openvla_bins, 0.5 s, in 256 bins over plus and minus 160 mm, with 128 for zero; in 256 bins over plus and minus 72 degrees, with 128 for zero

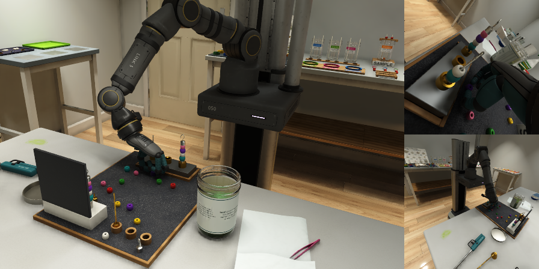R -128 105 864, 1 93 37, 86 18 -48, 8, tips 15 25 90, 15 54 92, 5 36 62. Base. Camera 1201, 4 -92 -40

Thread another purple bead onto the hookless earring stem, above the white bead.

128 130 129 128 128 128 16 128 127 128 128 126 127 128 128 128 128 128 128
